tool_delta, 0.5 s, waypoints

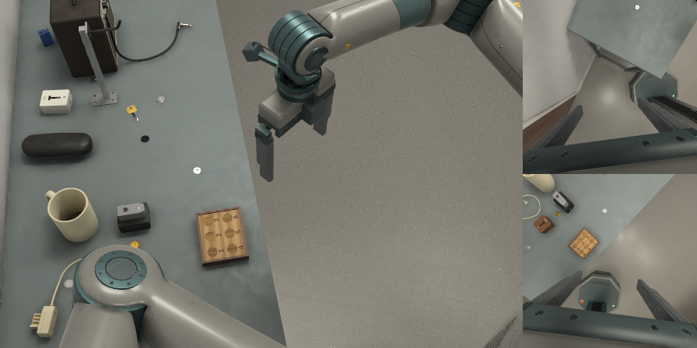R 46 837 588, 0 100 0, 70 0 71, 128. L -125 811 -71, 0 100 0, 70 0 72, 128. Base. Camera 1909, -1 84 54, 100 1 0

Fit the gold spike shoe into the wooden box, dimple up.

R499500500500500500500 L500500500 B595417603
